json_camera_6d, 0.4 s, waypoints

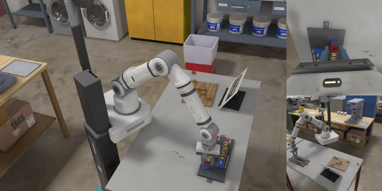R 325 339 1467, 9 79 61, -96 -10 27, 34. Base. Camera 1244, -9 -79 -61
{"arm": {"position": [0.325, 0.339, 1.467], "rotation": [-0.269, 0.609, -0.747, -0.959, -0.096, 0.267], "gripper": 0.034}, "base": [0.000, 0.000, 0.000]}

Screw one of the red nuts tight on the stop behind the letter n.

{"arm": {"position": [0.325, 0.339, 1.468], "rotation": [0.480, 0.497, -0.723, -0.872, 0.360, -0.331], "gripper": 0.034}, "base": [0.000, 0.000, -0.001]}
